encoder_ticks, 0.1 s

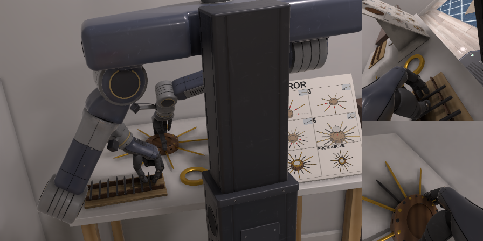R joints -1 69 -99 68 36 -66 85, 536 81 831, -3 1 -100, 100 3 -3, 96, tips 15 -19 120, 21 111 122, 4 110 124, -13 105 121, -28 101 104. L joints 97 34 -107 111 68 -88 -72, 295 160 830, 0 0 -100, 6 100 0, 10, tips 15 -34 124, 24 -59 125, 6 -60 125, -10 -40 66, -21 -39 60. Torso joints 602. Base. Camera -773 248 1479, 90 -17 -40, -22 -97 -9
2032,2833,919,2818,2463,1298,3013,96,15,-19,120,21,111,122,4,110,124,-13,105,121,-28,101,104,3148,2431,828,3315,2817,1050,1225,10,15,-34,124,24,-59,125,6,-60,125,-10,-40,66,-21,-39,60,602,0,0,2048

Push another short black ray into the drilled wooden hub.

2030,2830,918,2813,2467,1301,3010,96,15,-5,123,20,96,128,4,103,125,-12,103,122,-28,101,105,3147,2431,830,3315,2817,1049,1226,1,15,-39,124,24,-54,125,6,-56,125,-10,-40,66,-21,-39,60,602,0,0,2048
